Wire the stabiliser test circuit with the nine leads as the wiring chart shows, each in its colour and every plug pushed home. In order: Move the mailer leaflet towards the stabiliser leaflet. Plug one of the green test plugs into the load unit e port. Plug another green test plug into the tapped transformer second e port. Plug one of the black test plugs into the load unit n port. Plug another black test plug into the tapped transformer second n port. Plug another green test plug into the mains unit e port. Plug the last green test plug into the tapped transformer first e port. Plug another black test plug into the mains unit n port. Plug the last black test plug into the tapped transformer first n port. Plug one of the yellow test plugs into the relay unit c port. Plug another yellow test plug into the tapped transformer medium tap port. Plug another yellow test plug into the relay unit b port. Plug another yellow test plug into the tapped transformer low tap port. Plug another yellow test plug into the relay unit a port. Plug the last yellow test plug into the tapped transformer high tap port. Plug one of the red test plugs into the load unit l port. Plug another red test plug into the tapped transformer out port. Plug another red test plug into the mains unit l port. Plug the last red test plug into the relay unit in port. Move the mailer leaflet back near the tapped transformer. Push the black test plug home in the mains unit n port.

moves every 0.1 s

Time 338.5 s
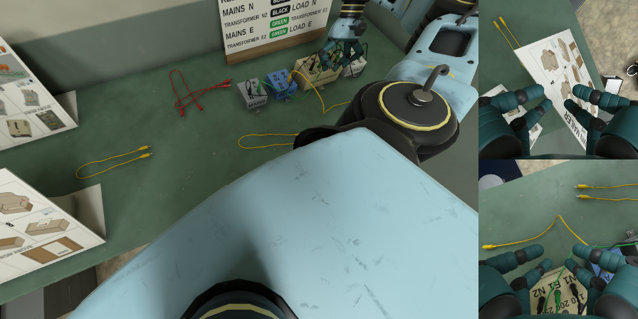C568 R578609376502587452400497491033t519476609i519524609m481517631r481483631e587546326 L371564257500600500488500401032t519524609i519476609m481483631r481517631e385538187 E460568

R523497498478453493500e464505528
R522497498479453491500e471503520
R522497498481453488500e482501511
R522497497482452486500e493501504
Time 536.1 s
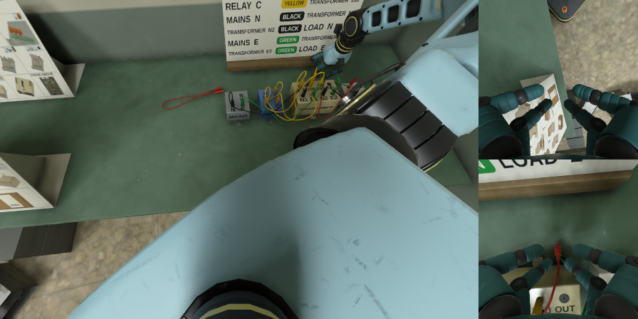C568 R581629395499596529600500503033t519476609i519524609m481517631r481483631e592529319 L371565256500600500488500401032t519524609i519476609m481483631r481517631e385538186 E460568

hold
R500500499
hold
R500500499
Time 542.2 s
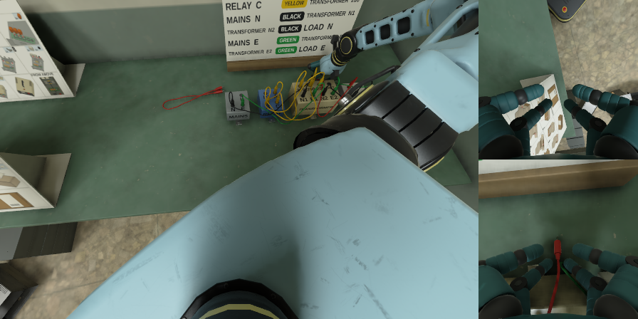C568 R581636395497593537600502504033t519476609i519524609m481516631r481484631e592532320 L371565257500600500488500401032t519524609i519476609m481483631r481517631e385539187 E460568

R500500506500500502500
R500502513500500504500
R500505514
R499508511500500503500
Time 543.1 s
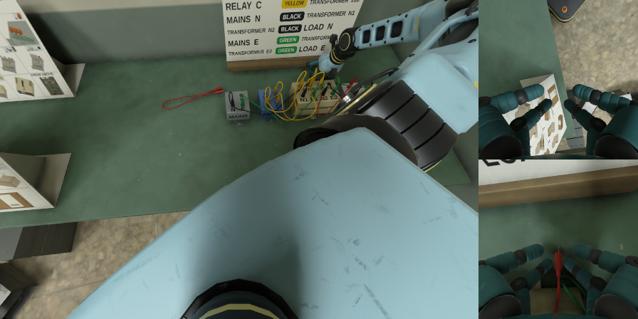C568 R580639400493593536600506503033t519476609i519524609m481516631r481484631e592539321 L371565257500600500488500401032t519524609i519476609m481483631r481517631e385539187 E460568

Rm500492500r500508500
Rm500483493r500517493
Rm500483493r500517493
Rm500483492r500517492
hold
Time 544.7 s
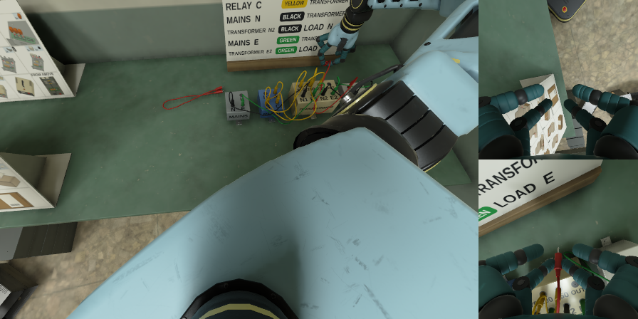C568 R582616400500599517594506466033t519476609i519524609m481511630r481489630e592531321 L371565257500600500488500401032t519524609i519476609m481483631r481517631e385539187 E460568

R509473486476540511500
R510489482477542514500
R510498479478542516500
R510503477480542519500
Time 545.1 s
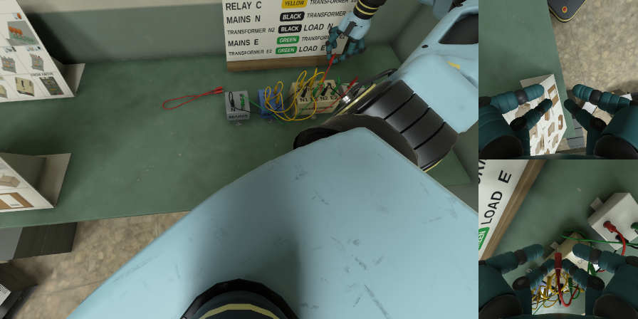C568 R585612394487599495568505427033t519476609i519524609m481511630r481489630e591537323 L371565256500600500488500401032t519524609i519476609m481483631r481517631e385538186 E460568

R508504474483542520500
R507504471486541522500
R508504469489540522500
R508508468492534519500
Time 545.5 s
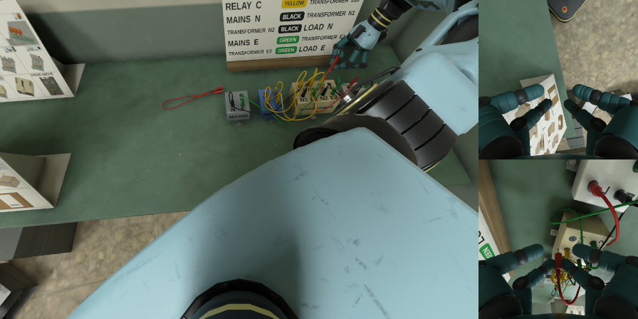C568 R586614386461592491530503405033t519476609i519524609m481511630r481489630e592536321 L371565256500600500488500401032t519524609i519476609m481483631r481517631e385539186 E460568

R509513469495526515500e511488483
R506512476497516509500e510495487
R504508485
hold
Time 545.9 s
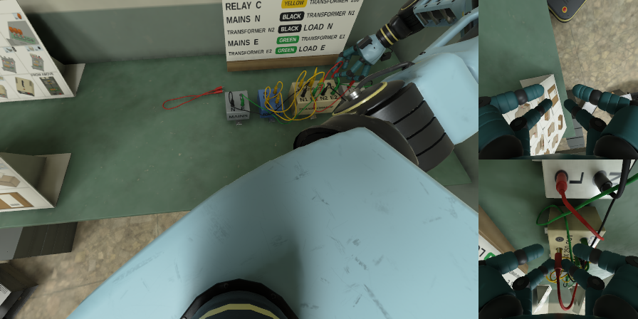C568 R588617379451587496511502401033t519476609i519524609m481511630r481489630e594533317 L371565257500600500488500401032t519524609i519476609m481483631r481517631e385539187 E460568

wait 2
R500499498500500500500
hold
R500499499
R499502499
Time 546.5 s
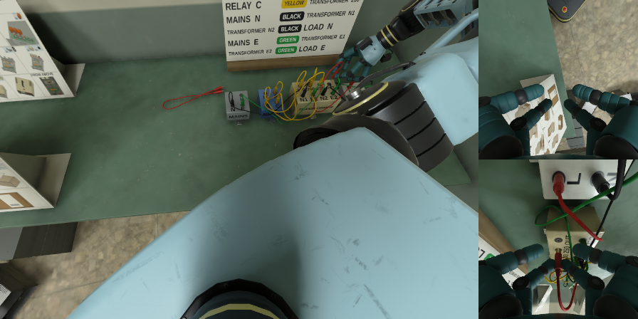C568 R588618379450587496511502401033t519476609i519524609m481511630r481489630e595533317 L371565257500600500488500401032t519524609i519476609m481483631r481517631e385538187 E460568

R499504499501500499500
R499506498
R499506498e502504498
R500504498
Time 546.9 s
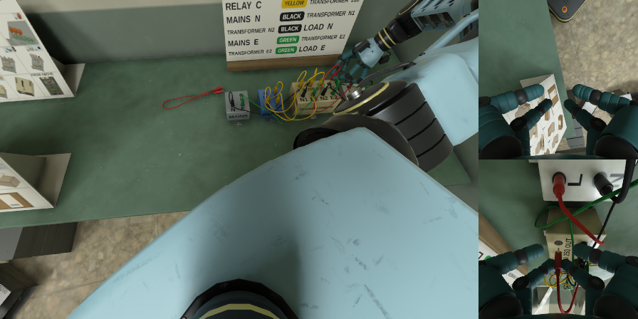C568 R588620379451587497511502401033t519476609i519524609m481511630r481489630e595534317 L371565257500600500488500401032t519524609i519476609m481483631r481517631e385539187 E460568

hold
hold
hold
hold
R500501499500500507500
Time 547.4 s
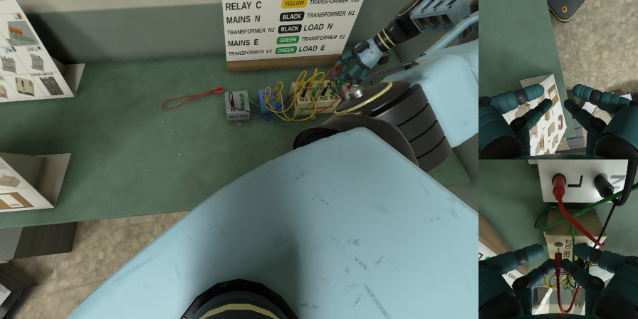C568 R588620379451587497511502401033t519476609i519524609m481511630r481489630e595535317 L371565257500600500488500401032t519524609i519476609m481483631r481517631e385539187 E460568

R500503499499500512500
R499504499499500512500
R499504499
R499504499
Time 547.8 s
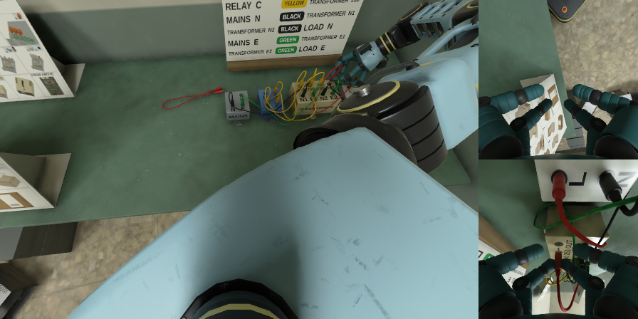C568 R588621379442581496510502401033t519476609i519524609m481511630r481489630e595541318 L371565257500600500488500401032t519524609i519476609m481483631r481517631e385539187 E460568

R500504498
R500504498
R500504499
R500503499
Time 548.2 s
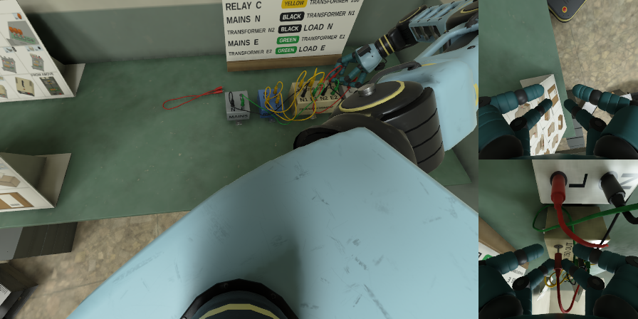C568 R588623379441581496510503401033t519476609i519524609m481511629r481488630e595542319 L371565257500600500488500401032t519524609i519476609m481483631r481517631e385539187 E460568

hold
hold
hold
R500504499
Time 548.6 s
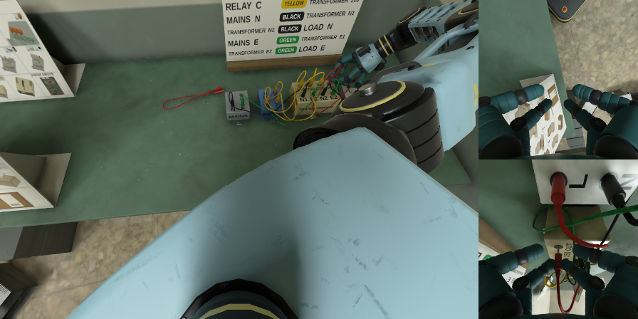C567 R588623379441581496510503401033t519476609i519524609m481511629r481489630e595543319 L371565257500600500488500401032t519524609i519476609m481483631r481517631e385539187 E460568

R500505499
hold
hold
hold
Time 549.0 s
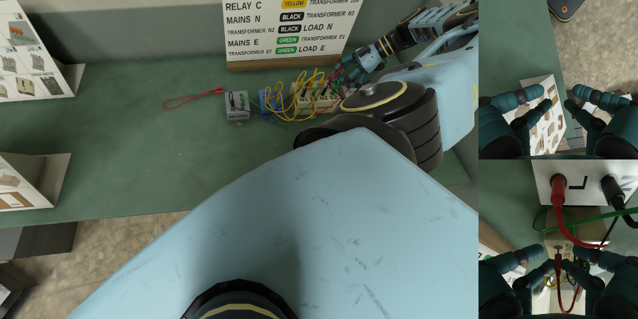C567 R588623379441580496510503401033t519476609i519524609m481511629r481489630e595543319 L371565257500600500488500401032t519524609i519476609m481483631r481517631e385539187 E460568

hold
R499496499
R499489499
R499488499
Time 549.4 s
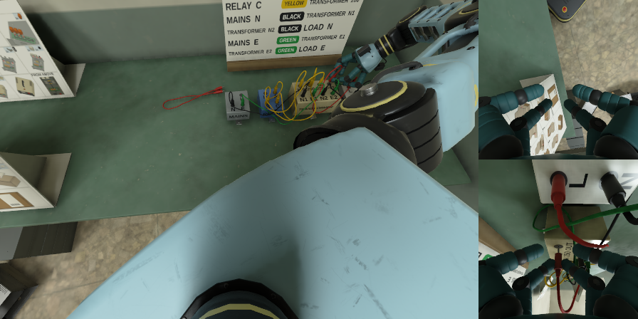C568 R588622379441581496510503401033t519476609i519524609m481511629r481489630e595542318 L371565257500600500488500401032t519524609i519476609m481483631r481517631e385539187 E460568

hold
hold
hold
R500498498
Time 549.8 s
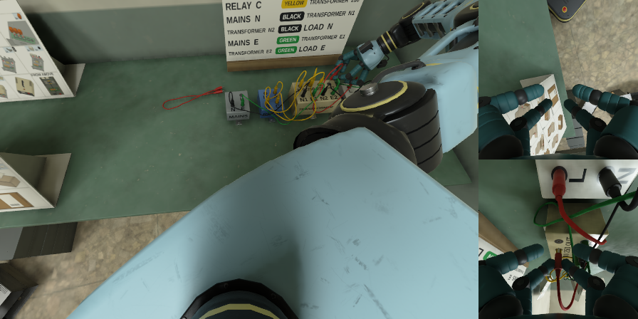C568 R588620379441581496510503401033t519476609i519524609m481511629r481489630e596541317 L371565257500600500488500401032t519524609i519476609m481483631r481517631e385539187 E460568

hold
R500499499500500499500
R500500498501500495500
R500500498502500490500e506490490
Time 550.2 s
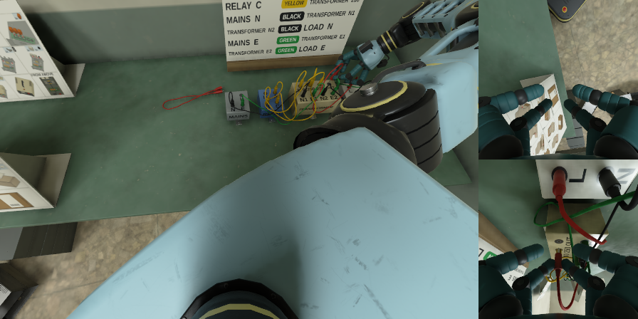C568 R588620379442582496510502401033t519476609i519524609m481511629r481489630e596540317 L371565257500600500488500401032t519524609i519476609m481483631r481517631e385539187 E460568

R499502498502500491500
R500503499
R500505499
R500505499
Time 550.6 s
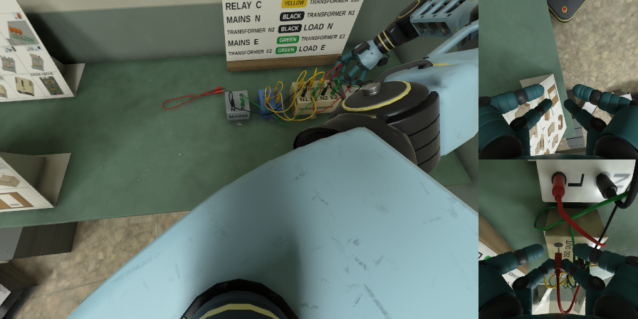C568 R588621379449586497511503401033t519476609i519524609m481511629r481489630e597538315 L371565257500600500488500401032t519524609i519476609m481483631r481517631e385538187 E460568

R500505499
R500504499
hold
R499503499
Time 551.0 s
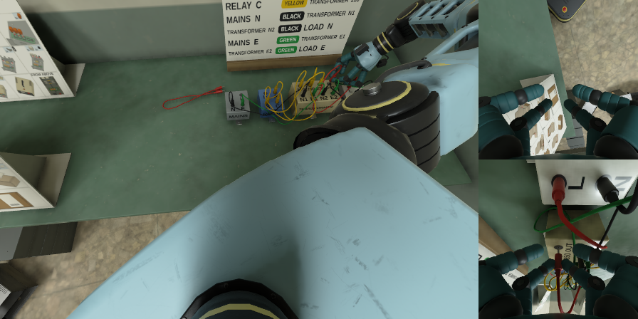C567 R588622379449586498511503401033t519476609i519524609m481511629r481489630e597539316 L371565257500600500488500401032t519524609i519476609m481483631r481517631e385538187 E460568

hold
hold
R500496499
R500490499
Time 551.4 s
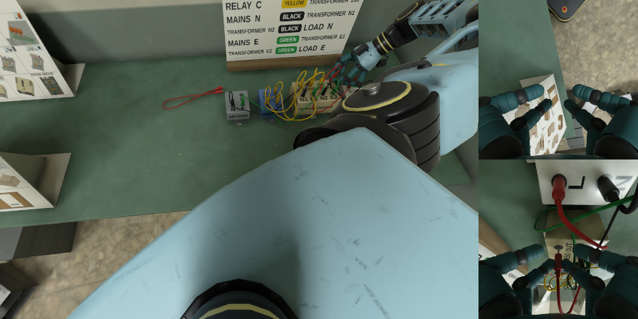C567 R588622379449586497511503401033t519476609i519524609m481511629r481489630e597539316 L371565257500600500488500401032t519524609i519476609m481483631r481517631e385538187 E460568

R500489499
hold
hold
hold
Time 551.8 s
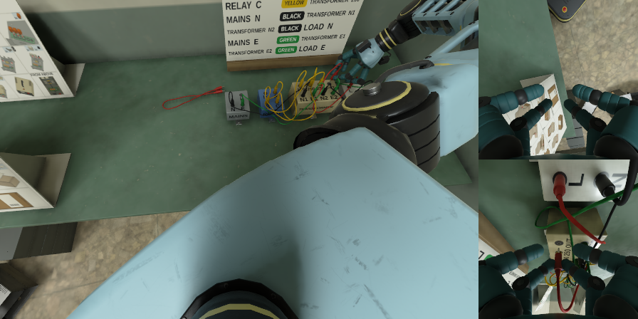C568 R588619379449586497511503401033t519476609i519524609m481511629r481489630e597537314 L371565257500600500488500401032t519524609i519476609m481483631r481517631e385538187 E460568

hold
hold
R500501499500500499500
R500502499
R500503498
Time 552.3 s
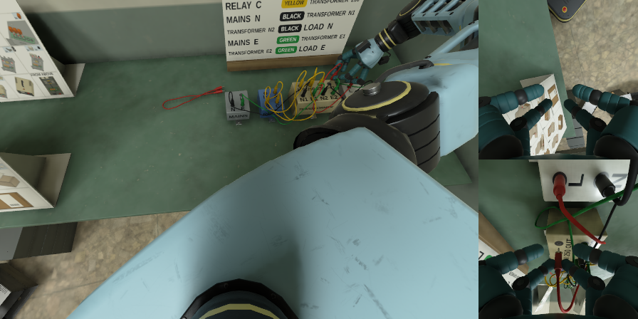C568 R588620379450586497511503401033t519476609i519524609m481511629r481489630e597537315 L371565257500600500488500401032t519524609i519476609m481483631r481517631e385538187 E460568

R500504498
R500505498
R500505499
R500505499
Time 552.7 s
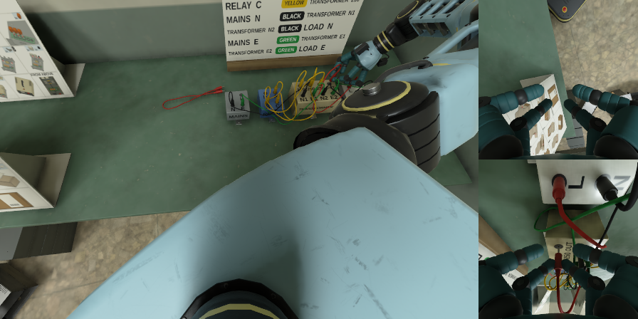C568 R588622379450586497511503401033t519476609i519524609m481511629r481489630e597538315 L371565257500600500488500401032t519524609i519476609m481483631r481517631e385538187 E460568

R500505499
hold
hold
hold
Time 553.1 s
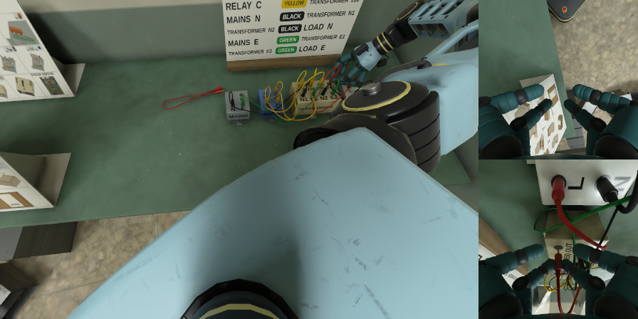C567 R588622379450586498510503401033t519476609i519524609m481511629r481489630e597539316 L371565257500600500488500401032t519524609i519476609m481483631r481517631e385538187 E460568

hold
R500504499
R499505499
hold
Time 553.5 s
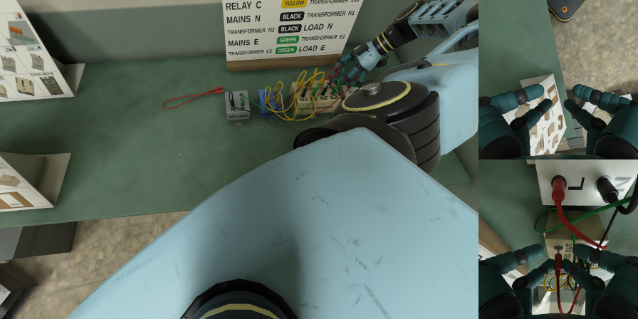C567 R588622379449586498510503401033t519476609i519524609m481511629r481489630e597539316 L371565257500600500488500401032t519524609i519476609m481483631r481517631e385539187 E460568

hold
hold
R500497499
R500490499
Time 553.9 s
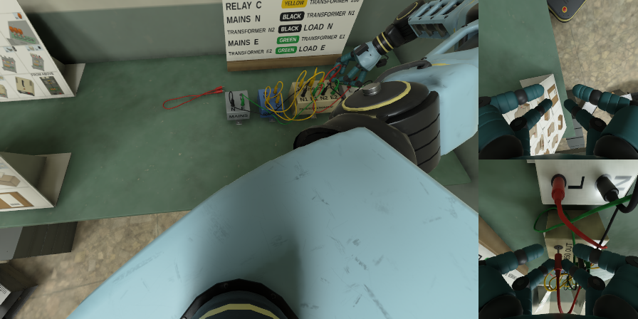C567 R588622379449586497511503401033t519476609i519524609m481511629r481489630e597539316 L371565257500600500488500401032t519524609i519476609m481483631r481517631e385538187 E460568

R500489499
hold
R500494498
hold
